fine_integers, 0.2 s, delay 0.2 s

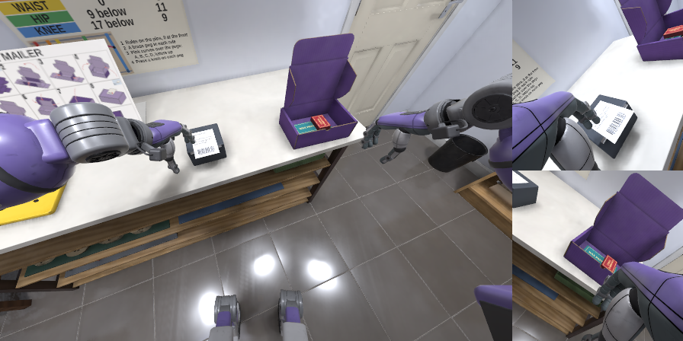R 458 -320 142, -8 -3 -100, 94 34 -9, 44, tips 15 17 124, 21 76 126, 4 76 125, -13 77 122. L 458 202 130, 8 -2 -100, -98 17 -9, 84, tips 16 3 124, 24 -96 125, 6 -96 125, -10 -40 66. Base. Head 0 56. Camera 159 1 492, 56 0 -83, 0 -100 0
45791,-31970,14180,-17756,-25300,1132,4410,1502,1717,12430,2138,7622,12576,383,7632,12549,-1255,7673,12187,45784,20159,13016,-19825,23638,-1030,8399,1557,258,12435,2388,-9637,12536,606,-9644,12549,-976,-4018,6577,0,0,0,9,9779

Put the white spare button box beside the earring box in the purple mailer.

45794,-32023,14165,-17756,-25299,1126,4462,1521,1767,12487,2179,7591,12554,427,7597,12553,-1253,7676,12184,45772,20118,13032,-19822,23634,-1027,8454,1550,255,12433,2386,-9654,12533,604,-9661,12549,-975,-4027,6547,-1557,6434,-14,9,9777
